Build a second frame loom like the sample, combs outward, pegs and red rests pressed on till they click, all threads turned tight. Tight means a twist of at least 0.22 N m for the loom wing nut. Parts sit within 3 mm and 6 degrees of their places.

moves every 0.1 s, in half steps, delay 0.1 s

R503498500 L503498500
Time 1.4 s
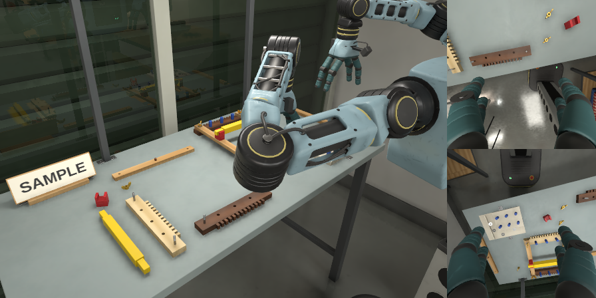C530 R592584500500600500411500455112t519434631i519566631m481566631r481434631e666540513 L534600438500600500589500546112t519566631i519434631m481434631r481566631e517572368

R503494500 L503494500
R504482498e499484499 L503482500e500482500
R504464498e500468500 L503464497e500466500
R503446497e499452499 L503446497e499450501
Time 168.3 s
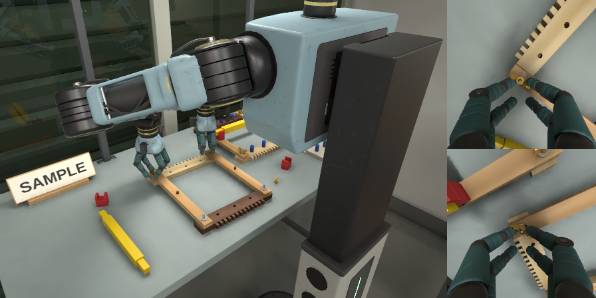C530 R487647506500600499504499400015t518484631i519516631m481516631r481485631e564590505 L446646468500600501591500458015t518515631i519484631m481485631r481515631e435563397

R506482481501386501500 L522482493500386500500
R512480475501356501500 L527480495500358500500
R517482478501350499500i500501500 L527482500500350500500t500501500
R521484484501350499500i500501500 L526484507499350499500
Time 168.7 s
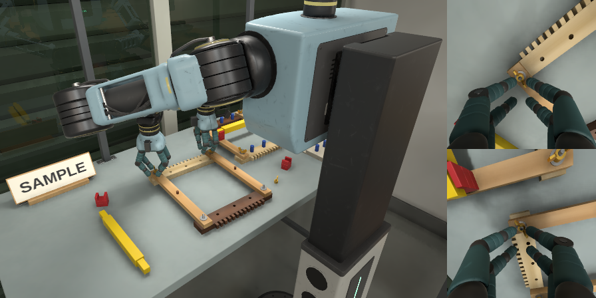C530 R487644503499600500551500414013t519485631i519514631m481516631r481485631e564588508 L448644468500600501600500505014t518515631i519485631m481485631r481515631e435564396

R524490489500350500500 L523488516500348500500
R527494492500350500500 L521494519499348499500e508514518
R528498499500350500500 L515498522500348500500
R527498503500350500500 L509498522501350499500
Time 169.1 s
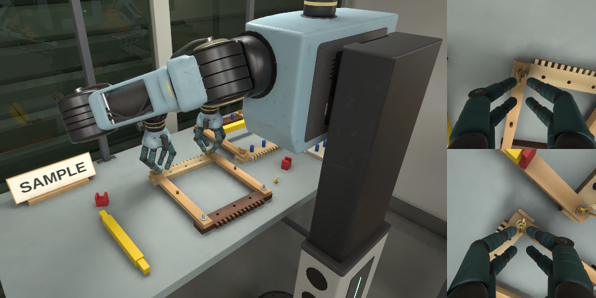C530 R491642501499600500600501496014t519485631i519515631m481516631r481485631e567582515 L452642470500600500549500587014t518516631i519485630m481485631r481515631e437567398

R524498509500348500500 L504500522500350500500
R523498513500348500500 L500498524500350500500
R519500518501350499500e509474519 L494500522500350500500
R514500521501350499500 L490498520500350500500
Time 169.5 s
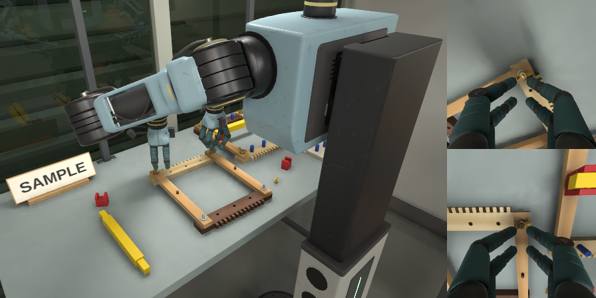C530 R495642502499600500574500567014t519485631i519515631m481516631r481485631e570578519 L452642474500600500474500597014t518516631i519485630m481485631r481515631e438570400

R509498522501350499500 L484500515500350500500
R504502522500350500500 L481502512500348500500
R498514523500350500500 L479514505500348500500
R492526520500366500500 L480526501500366500500
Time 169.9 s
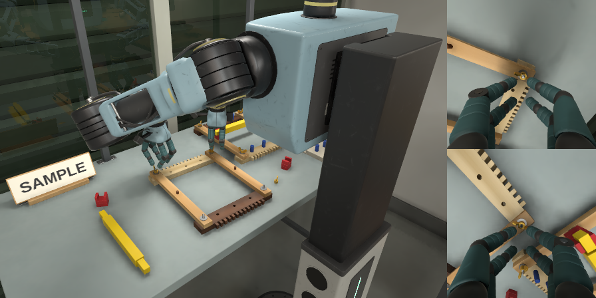C530 R497643506500600501495499600014t519485631i519515631m481516631r481485631e570573522 L450642477500600500409500541014t518516631i519485630m481485631r481515631e440573402

R498524509500448500500 L494526497500448500500
R504516493500542500500 L508516497501544501500
R508506480500614500500 L520506496501614501500
R509500476500642500500 L525500493501642501500
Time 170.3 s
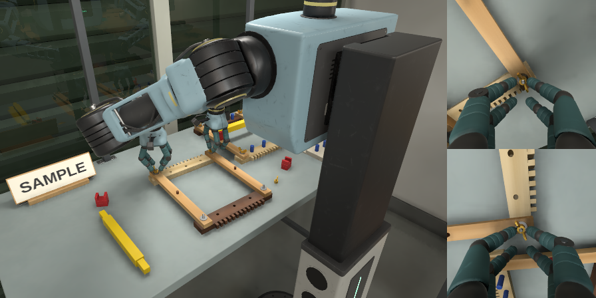C530 R496646508500600500455500589014t519485631i519515631m481516631r481485631e569572522 L448646477500600500400500500014t518516631i519485630m481485631r481515631e442576402

R503498473499650501500 L524498489500650500500
R496500475499650501500e500536479 L522498485500650500500t500499500i500500501
R489500476500650500500t500500501e495538473 L517498478500650500500
R486500479500650500500 L512498475501650501500
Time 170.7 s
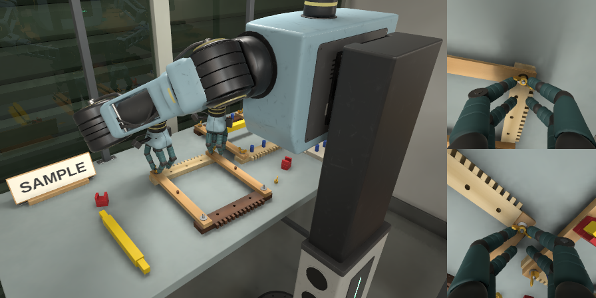C530 R496647504500600500537500593015t518485631i519516631m481516631r481485631e570577519 L451646476500600500434500575015t519516631i519485631m481485631r481515631e440573402

R482500484500652500500i500498500 L506500473501652501500
R480500487500652500500 L500500473500652500500t500498500
R477500493500652500500i500496499 L496500475499652501500
R477500498500650500500t500499500 L491498478499650501500e487472491
